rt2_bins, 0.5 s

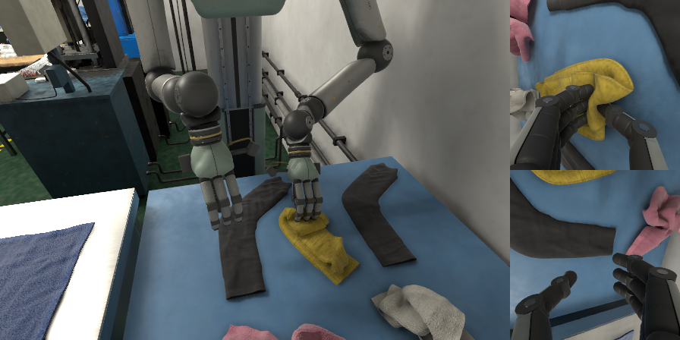R 525 -126 982, 37 6 -93, 92 14 37, 50, tips 0 -35 145, 23 32 146, 0 33 147, -23 33 146. L 470 80 864, 63 -9 -77, -78 -9 -62, 9, tips 0 12 144, 23 -11 147, 0 -14 147, -23 -12 146. Base. Camera 898 -130 1378, -77 15 -62, 21 98 -2

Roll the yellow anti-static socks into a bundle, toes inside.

0 128 128 128 128 128 128 154 128 128 128 128 128 128 128 128 128 128 128 128 110 136 132 127 127 113 240 128 129 129 128 127 127 128 127 129 128 127 129 128 128 128
